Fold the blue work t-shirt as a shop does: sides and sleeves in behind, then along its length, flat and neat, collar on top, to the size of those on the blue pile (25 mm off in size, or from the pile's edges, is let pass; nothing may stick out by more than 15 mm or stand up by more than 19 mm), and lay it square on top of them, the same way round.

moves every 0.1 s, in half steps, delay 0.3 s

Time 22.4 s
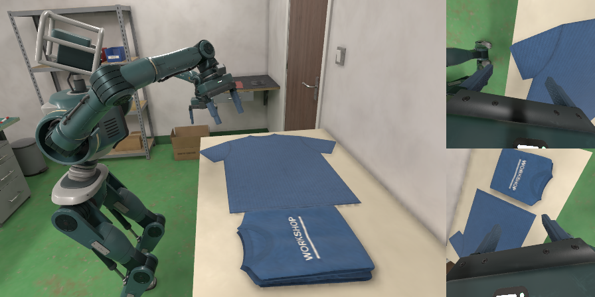C526 R501577460533591475421512440085e429537422 L471625581500600500600500504110e411557624

R508546477511534511497e515520506
R508544475511536511500
R509544478511536511497
R509544478511534511500
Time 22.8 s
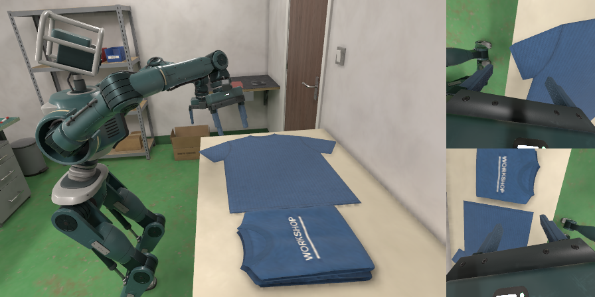C526 R503587455519595475408509462078e433542423 L471625581500600500600500504110e411557624

R509542480511532511500
R506526487507520505500
R502510496
hold
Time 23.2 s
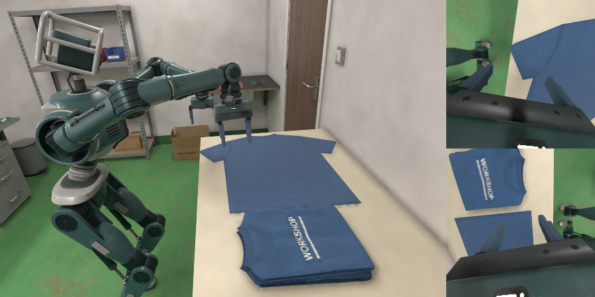C526 R505596450505598480401502487072e436547425 L471625581500600500600500504110e411557624

R500498500500500500500
hold
hold
R501520503502500501497 L500510500501500498495
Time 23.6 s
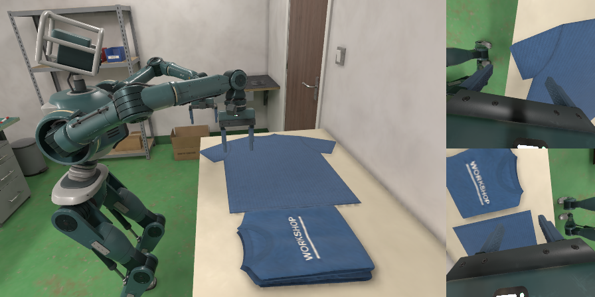C526 R505599449501598482400500496072e438549425 L471624581500600500600500504110e411557624

R499540506503500499496 L500524500501500498488
R499560506504500500500 L500536500
R501568509506500501497 L502542501500500500489
R500578511506500501500 L501546503
